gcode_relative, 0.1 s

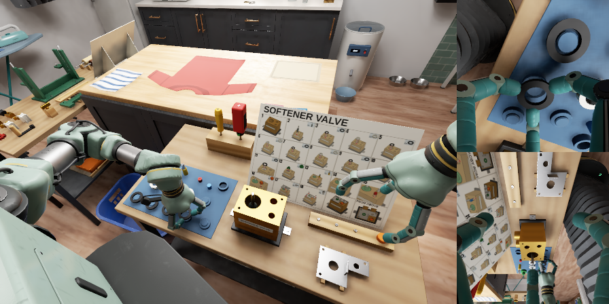R 515 -176 243, -8 26 -96, -97 20 14, 110, tips 0 -63 147, 55 31 147, -55 31 147. L 314 235 16, 0 0 -100, 22 98 0, 36, tips 0 29 133, 21 -12 133, -21 -12 132. Base. Camera 178 -125 651, 49 49 -72, 64 -76 -8

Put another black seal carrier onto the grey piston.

T1 G91 G1 X0.0 Y0.0 Z0.0 A0.0 B0.0 C0.0 S109.7
T2 G91 G1 X7.7 Y-10.7 Z15.9 A0.0 B0.0 C0.0 S21.7
T2 M100 (thumb) 0.0 1.1 0.2
T2 M100 (middle) -0.5 1.0 0.0
